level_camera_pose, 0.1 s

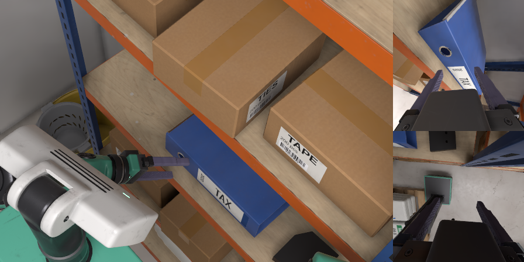R 218 1070 238, 0 100 0, 68 0 -74, 80. L -8 1251 613, 84 47 26, 48 -88 2, 68. Camera 2280, 3 87 50, 100 -3 0
R554767309500600500568500426080 L498813403584547526548412502068

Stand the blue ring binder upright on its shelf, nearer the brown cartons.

R555767309500600500568500426080 L502814399580546538545412512068
